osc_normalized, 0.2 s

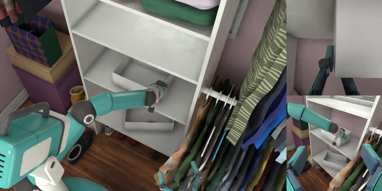R 308 -262 1031, 74 67 -7, 67 -73 15, 96. L 755 -25 772, 79 0 -61, 0 100 0, 2. Camera -43 -317 1937, 50 25 -83, 47 -88 1

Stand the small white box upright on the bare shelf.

[0.000, 0.000, 0.000, 0.000, 0.000, 0.000, -1.00, 0.019, 0.000, -0.033, 0.000, 0.000, 0.000, 1.00]
